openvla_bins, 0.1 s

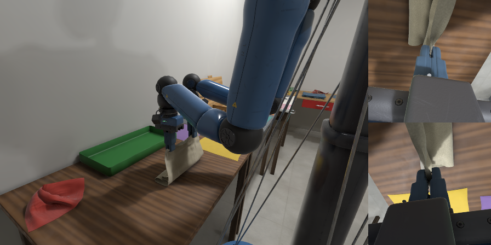R 39 51 851, 3 96 27, -84 -12 53, 8. L -51 93 718, 3 96 27, 84 12 -52, 3. Base. Camera 456, 4 -95 -32

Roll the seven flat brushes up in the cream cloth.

123 128 131 128 128 128 21 123 129 132 128 128 128 13 128 128 128
